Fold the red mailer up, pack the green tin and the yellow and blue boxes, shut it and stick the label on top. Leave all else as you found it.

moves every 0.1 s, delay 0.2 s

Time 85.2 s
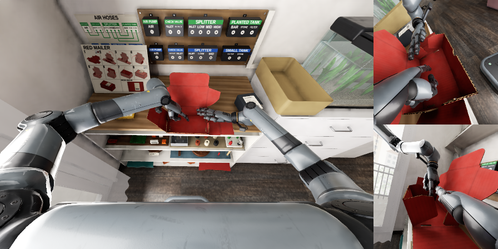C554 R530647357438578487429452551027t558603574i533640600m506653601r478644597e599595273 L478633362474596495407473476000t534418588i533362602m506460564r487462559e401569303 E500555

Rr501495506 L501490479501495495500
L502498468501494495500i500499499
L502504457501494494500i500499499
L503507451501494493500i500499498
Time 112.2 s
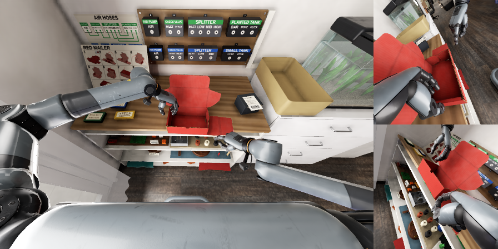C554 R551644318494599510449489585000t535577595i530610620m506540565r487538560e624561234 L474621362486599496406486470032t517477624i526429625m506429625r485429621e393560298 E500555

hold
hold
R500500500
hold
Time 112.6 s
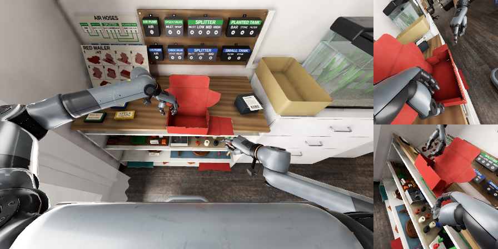C554 R555647318493599512451486586000t535577595i530610620m506540565r487538560e624561232 L474621362486599496406486470032t517477624i526429625m506429625r485429621e393560298 E500555

L500499499
L500499499
hold
hold
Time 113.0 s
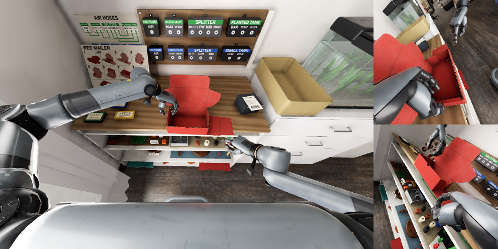C554 R555647318493599512451486586000t535577595i530610620m506540565r487538560e623561232 L474621362486599496406486470032t517477624i526429625m506429625r485429621e393560299 E500555

Li500499500
Lt515494500i501489501m500495502r500499500
Lt539476493i503467497m500477504r499488502
Lt550456478i505448487m500444495r496461498
Lt536442462i506444474m500430479r495444487
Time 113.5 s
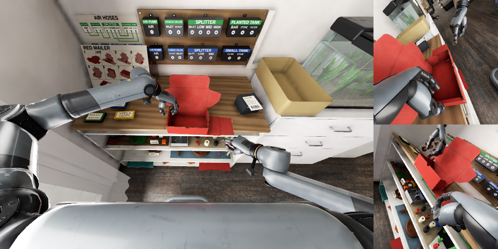C554 R555647318493599512451486586000t535577595i530610620m506540565r487538560e623562232 L474621362486599496406486470034t526474624i526422625m506426626r485428621e393560298 E500555

Lt503441457i504465478m500446474r494444476
Li502482485r496465478
Lt491485489i500496496m500496496r499490492
Lt494498501i500503503m500510509r500502502
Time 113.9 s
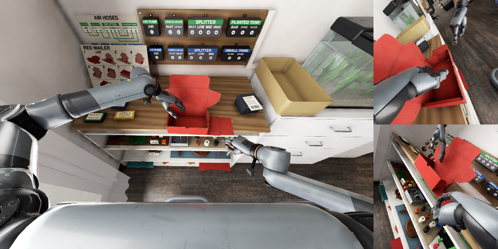C554 R555647318493599512451486586000t535577595i530610620m506540565r487538560e623562232 L474621362486599496406486470034t570408581i533363602m506353607r479365606e393560298 E500555

Lt495507510i498513512m500552523r503530518
Lt487514515i498519515m500595500r507579510
Lt479519515i498522515m500593457r508597469
Lt480513508i498515509m500556443r505568444
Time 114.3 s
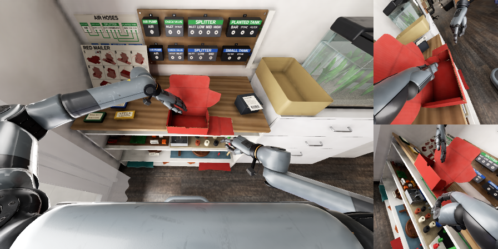C554 R555647318493599512451486586000t535577595i530610620m506540565r487538560e624562232 L474621362486599496406486470002t557407585i532372610m506405626r482395620e393560298 E500555

Lt488507503i499509505r501524449
Lt494505502i499505502m500502488
Lt497503501m500500493r500499492
Rt498505493i500499501 Lt498502500m500499495
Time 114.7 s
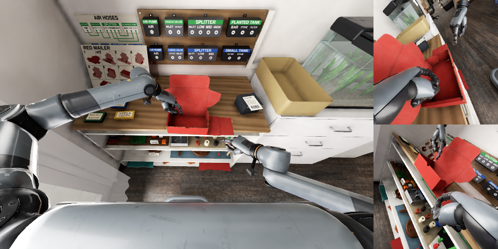C554 R555647318493599512451486586000t535577595i530610620m506540565r487538560e624562232 L474621362486599496406486470000t537420594i530388620m506461570r487463562e393560298 E500555

Ri502514493 Lt499501501
Lt500501500
Ri501514492
Ri501512492
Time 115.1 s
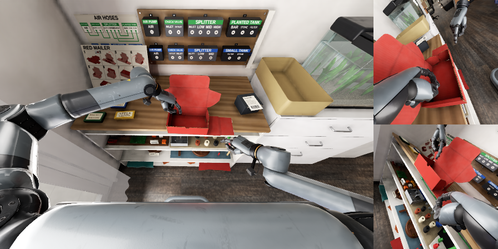C554 R555647318493599512451486586000t534581589i530617617m506540565r487538560e624562232 L474621362486599496406486470000t535422594i530390620m506460565r487462560e393560298 E500555

Ri501511491
Ri501509492
Ri501508493
Ri501509491
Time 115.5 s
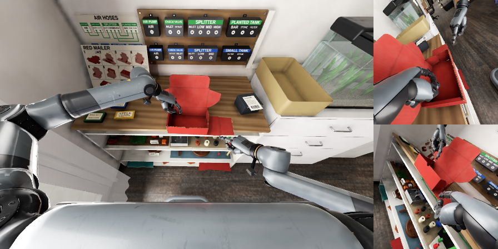C554 R555647318493599512451486586000t533582588i532633607m506540565r487538560e624562232 L474621362486599496406486470000t536423594i530390620m506460565r487462559e393560298 E500555

hold
hold
hold
hold
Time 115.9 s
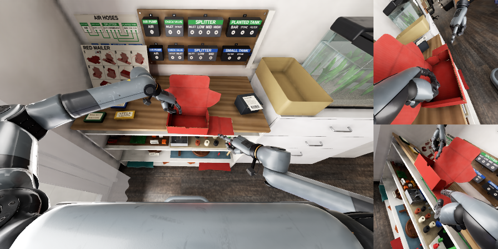C554 R555647318493599512451486586000t533582588i533642597m506540565r487538560e624562232 L474621362486599496406486470000t536423594i530390620m506460565r487462559e393560298 E500555

hold
R500499499
hold
R500500500
hold
R500503500500501500500 L501503500
R499519498500503500500 L508520500500501500500
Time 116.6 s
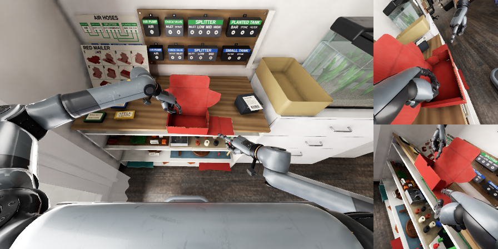C554 R555646318493599512451486586000t533582588i533643597m506540565r487538560e624561232 L474621362486599496406486470000t536423594i530390620m506460565r487462559e393560298 E500555

R496537496499505499500 L515538499
R495545496499506499500 L517545500500501500500e516520507
R495543497499506499500 L515544500500502500500e516519506
R496531500499505500500 L510533500e512515503
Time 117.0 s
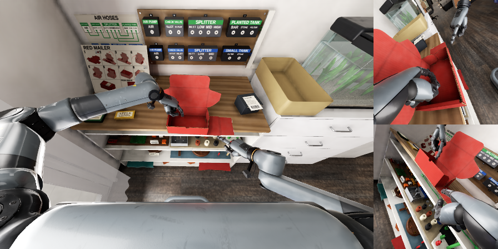C554 R554657317494599511456488589000t533582588i533643597m506540565r487538560e619576228 L479632361486599496405486471000t536423594i530390620m506460565r487462559e398567301 E500555

R497516508500504500500 L504523499
R498506521500504499500e497511518 L499517499
R499501532499504499500e499509529 L498517499
R500500524499503500500e499506520 L497515500
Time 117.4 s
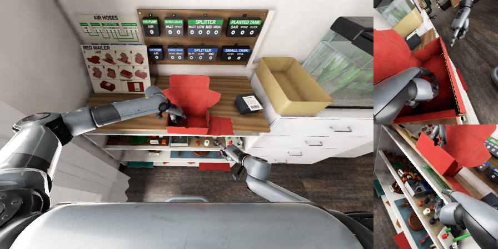C554 R553669319495599510463489592000t533582588i533643597m506540565r487538560e614586230 L482645361486599496405485473000t536423594i530390620m506460565r487462559e402572301 E500555

L496517499
R500500501 L496517499i500501501
hold
hold
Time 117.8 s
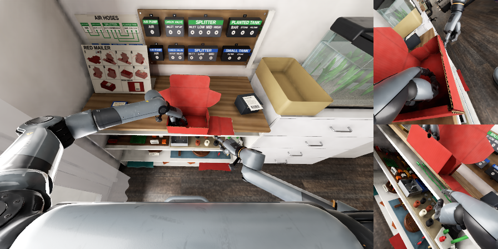C554 R553669327496599510466489593000t533582588i533643597m506540565r487538560e614587236 L482648363490599498404490473000t536423594i530388619m506460565r487462559e401574301 E500555

Li500504502
R501501501 Li500505502
hold
R502496503499499500500 L498514499
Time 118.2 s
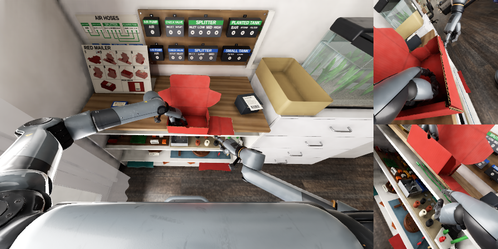C554 R553669327496599510466489593000t533582588i533643597m506540565r487538560e614587236 L482648362492600498404492473000t536423594i530388620m506460565r487462559e401574301 E500555

R505486505498496499500 L495514497i499505502
R506478506497492499500 L494514497
R505475507495489498500 Li499507503
R504474509495488498500i500503496
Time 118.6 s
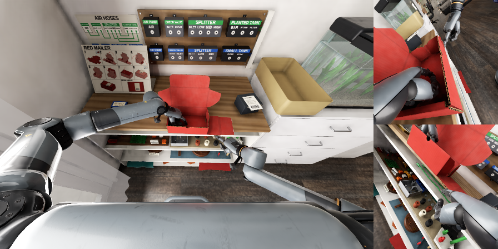C554 R554663327497600508460492591000t533582588i533642598m506540565r487538560e618580240 L481649362492600498404492473000t536423594i530386619m506460565r487462559e400574300 E500555

R503473511495489498500i501504494 Li499509503
R502474513496488498500
R502476515496486498500i501504494 Li499511504
R501478516497485498500i500502496 Li499512504
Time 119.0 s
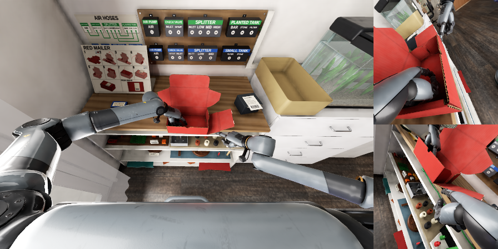C554 R556653330500600501446499584000t533582588i533643596m506540565r487538560e623562253 L481649362492600498404492473000t536423594i530385619m506460565r487462559e400574300 E500555

R500479516497484498500i500501499
R498482516498484499500i500500501 Li499513504
R498486515500485501500i499496506
R500489515502486504500i499496506
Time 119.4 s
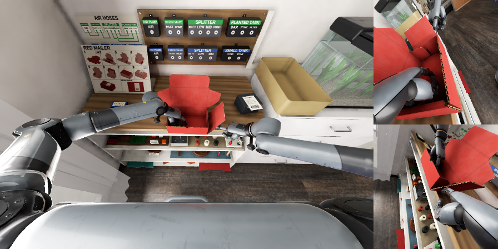C554 R556643337504600497426505567000t533582588i533643595m506540565r487538560e623550263 L481649362492600498404492473000t536423594i530386619m506460565r487462559e400574300 E500555

R503489517503486507500
R504488518504486508500i500502498 Li499512505
R502488519504486508500i501504494 Li499513505
R499487519503485507500 Li499514505
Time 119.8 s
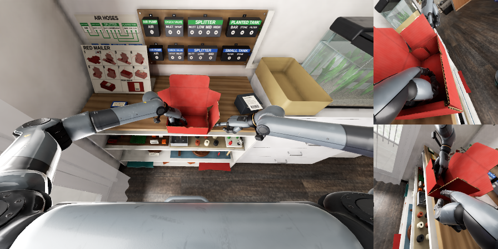C554 R557639342497600501415497552000t533582588i533638602m506540565r487538560e622546268 L481648362492600498404492473000t536423594i530386619m506460565r487462559e400574300 E500555

R497486519502484507500i501505494 Li498516506
R496486520501484507500e493513516 Li498517506
R496486520501484506500e491512519 Li498518506
R496488517501487504500i501504494 Li498516505
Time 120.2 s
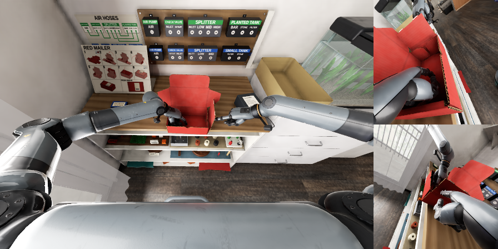C554 R556632350485599505406485531000t533582588i533640600m506540565r487538560e620551273 L481648362492600498404492473000t536423594i530387620m506460565r487462559e400573300 E500555

R497495508500494502500i501504494
R499500503 Li498516505
Ri501504494
Li498517505
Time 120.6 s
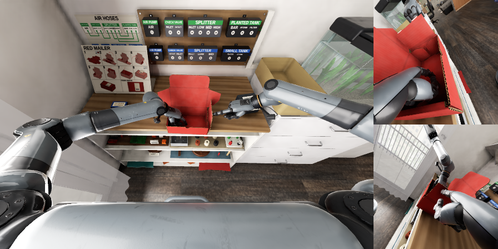C554 R555628355479598503404479516000t533582588i533642597m506540565r487538560e618554277 L481649362492600498404492473000t536423594i530388620m506460565r487462559e400574300 E500555

Ri501504494
hold
R499502503i501504494 Li498518505
Ri501504494
R500502503
Ri501504494 Li498519504
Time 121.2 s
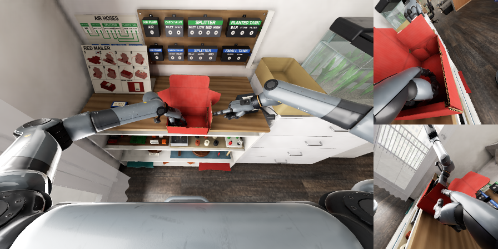C554 R555629355479598503404479517000t533582588i534644595m506540565r487538560e617554277 L481649362492600498404492473000t536423594i530388620m506460565r487462559e400574300 E500555

Ri501504494 L494514497
R499501502t500500499 Li498520504
Rt500496506i500500501m500499502
Rt498479523i498488515m500498517r500497509 Li498520505
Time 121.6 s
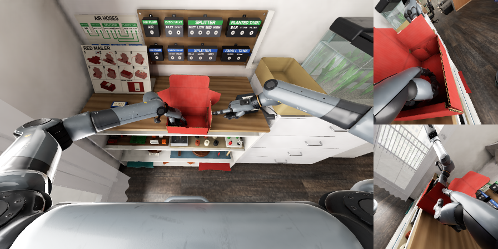C554 R555629355479598503404479517000t533582588i534647592m506540565r487538560e617554277 L481649362492600498404492472000t536423594i530389620m506460565r487462559e400574300 E500555

Rt491440538i497472527m500520548r500505538
Rt486423530i496464528m500550556r498536559 Li498521505
Rt486431512m500561540r495562550
Rt491455497i498486507m500543513r495563523
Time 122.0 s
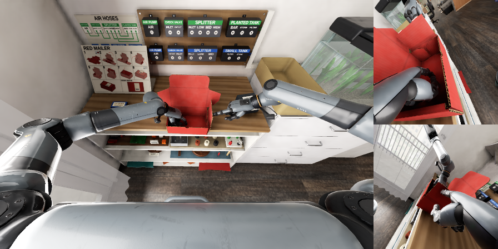C554 R555629355479598503404479517023t529547620i531627612m506545600r488536585e617554277 L481649362492600498404492472000t536423594i530389620m506460565r487462559e400574300 E500555

Ri499494502m500525500 Li498522505
Rm500513498r498517497
Ri500499500m500510499
Ri500501500m500506499r500503499 Li498523506
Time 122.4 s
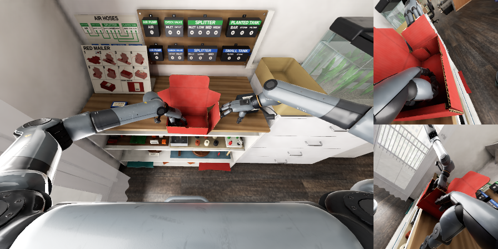C554 R555629355479598503404479517096t518489623i529605624m506602625r482603622e617554277 L481649362492600498404492472000t536423594i530389620m506460565r487462559e400574300 E500555

hold
Ri500501500m500503499
Rm500502500
Rm500501500
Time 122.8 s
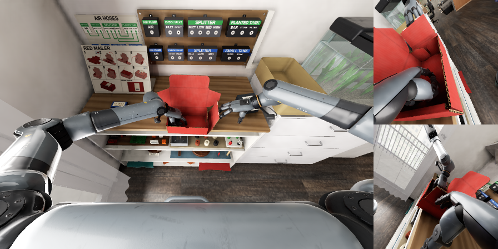C554 R555629355479598503404479517096t517487622i529606623m506609624r482607621e617554277 L481649362492600498404492472000t536423594i530390620m506460565r487462559e400574300 E500555

hold
Rm500499500
hold
Rm500498500
hold
Li498523506
Rm500499500
hold
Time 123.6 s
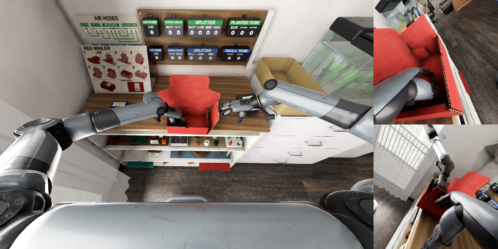C554 R555629355479598503404479517096t517487622i529606623m506607624r482607621e617554277 L482648362492600498404492472000t536423594i530390621m506460565r487462559e400574300 E500555

Li498522505
Li498523505
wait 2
Rm500500501 Li498522504
hold
Li498521504
Rm500501500 Li498522504
hold
Li498522505
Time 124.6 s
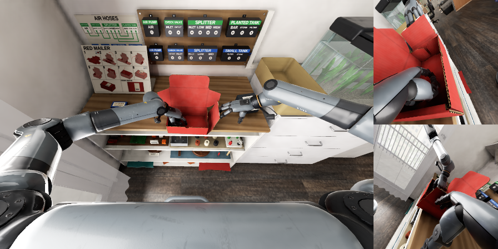C554 R555629355479598503404479517096t517487622i529606623m506607625r482607621e617554277 L482649362492600498404492472000t536423594i530390620m506460565r487462559e400574300 E500555

Rm500501499
Li498523505
Li498522505
hold
Li498523505
hold
hold
hold
Rm500502500 Li498523506
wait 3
Rm500500499
Li498522505
hold
hold
Rm500501500
hold
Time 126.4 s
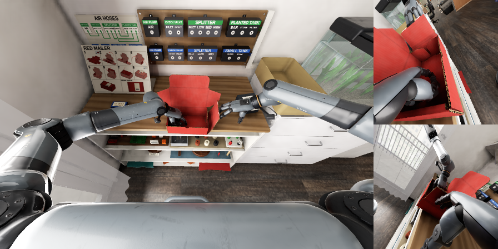C554 R555629355479598503404479517096t517487622i529606623m506607624r482607621e617554277 L482648362492600498404492472000t536423594i530390621m506460565r487462559e400574300 E500555

hold
hold
Li498522504
Rm500500501
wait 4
Li498522505
Rm500500499
hold
hold
hold
Rm500501500
hold
hold
R487491504500499502500t499502501i500498501m500497500r500496500
R476483507501498503500t499508502i499492501m500491500r501491500
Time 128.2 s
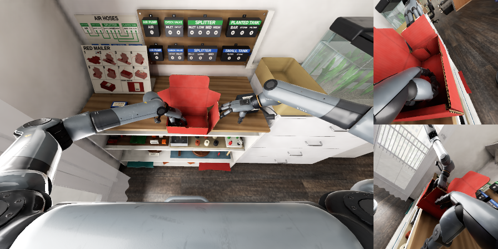C554 R555629355479598503404479517096t517487622i529606623m506607625r482607621e617554277 L482648362492600498404492472000t536423594i530390620m506460565r487462559e400574300 E500555

R475483509500497502500t500511502i499489501m500488500r501487500
R478487509500497501500t500513501i499488500m500488500r501487500
R481494509500497501500i499488500m500488500r501487500 Li498523506
R482500509500497500500i499488500m500488500r501487500
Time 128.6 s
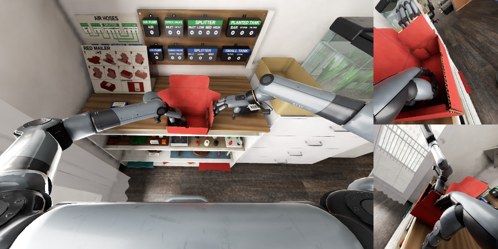C554 R545622358476597503404476513081t517497624i528594625m506594625r483594621e615555281 L482649362492600498404492472000t536423594i530390620m506460565r487462559e400574300 E500555

R483504509i499488500m500488500r501488500
R484505507t500503498i499488500m500488500r501488500e493503510 Li498522505
R485506505500500499500t500509499i499489500m500493500r501494500e494501509
R485507503500500498500t500511500i500495500m500495500r500495500e494502508 Li498521505
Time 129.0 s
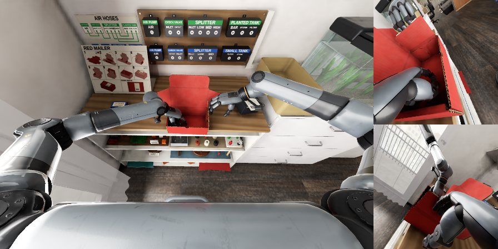C554 R537623361476597502403476510055t517505624i526577625m506576625r485577621e612557286 L482648362492600498404492472000t536423594i530390621m506460565r487462559e400574300 E500555

R486508503500500497500t500512500i500497500m500498500r500497500e494500508
R488509502500500497500t500502500m500500501r500497500e494501508
R489509502499500497500t500508499i499493499m500497499
R490509502499500497500t501520496i499487497m500494498
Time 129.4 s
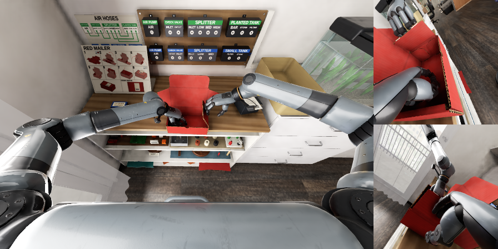C554 R532625362480598502403479510041t517515624i526573625m506572625r485573621e609557290 L481648362492600498404492472000t536423594i530390621m506460565r487462559e400574300 E500555

R490509502500500497500t502532492i499483495m500491497 Li498521504
R490509502500500497500t502522494i499490497m500495499 Li498520504
R489509503499500496500t499488503i501511503m500507503 Li498521504
R490510502499500496500
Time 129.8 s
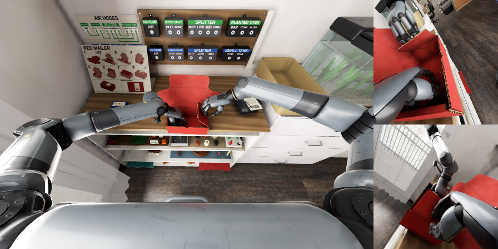C554 R529628362483599502402483510002t519542618i524557621m506564622r485571620e607558292 L481648362492600498404492472000t536423594i530390621m506460565r487462559e400574300 E500555

R491510502m500510503r500502501
R491510502499499498500i501509501m500507501
R493510502499500497500i501506501m500505501
R495509503500500497500i500502500
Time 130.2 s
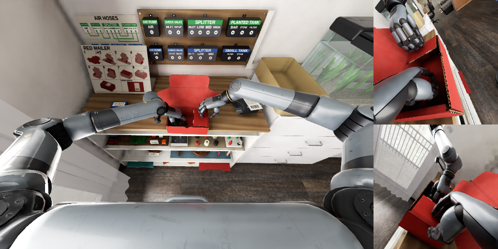C554 R525631362487599501401487510033t517522623i526571625m506572624r485572621e604559295 L482648362492600498404492472000t536423594i530390620m506460565r487462559e400574300 E500555

R495510502500500497500i500499500
R496510502
R496510502500500498500t500502500m500501500r500498500
R497510502499500497500t501507499i500497499m500498499r500495500 Li498522505
